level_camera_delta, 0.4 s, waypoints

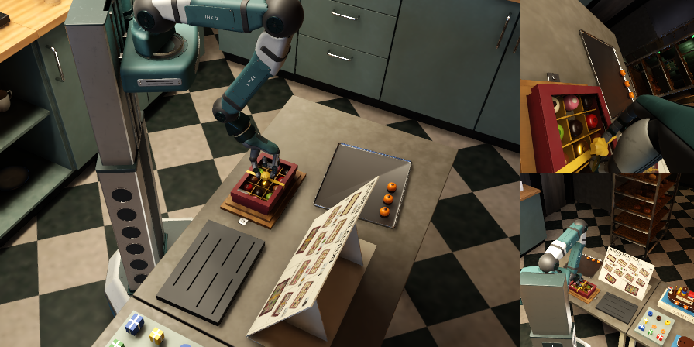R 36 1152 1131, 0 95 -32, 100 0 1, 13, tips 15 28 124, 15 66 125, 7 44 66. Base. Camera 1231, 1 71 70, 100 -2 0

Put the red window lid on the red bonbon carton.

R501506500500500500487t500505499i501494499m500500500 B500500500
